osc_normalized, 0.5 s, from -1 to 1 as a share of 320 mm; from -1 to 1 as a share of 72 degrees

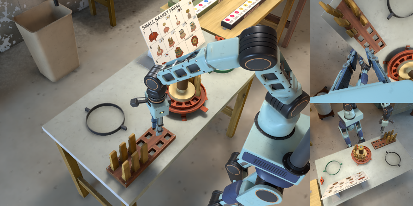R 431 202 201, 0 -1 -100, 79 -61 0, 30. Base. Camera 77 817 1176, 33 -56 -76, -87 -50 -1

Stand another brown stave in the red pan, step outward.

[0.057, 0.201, -0.094, 0.000, -0.002, 0.330, 0.56, 0.000, 0.000, 0.000]
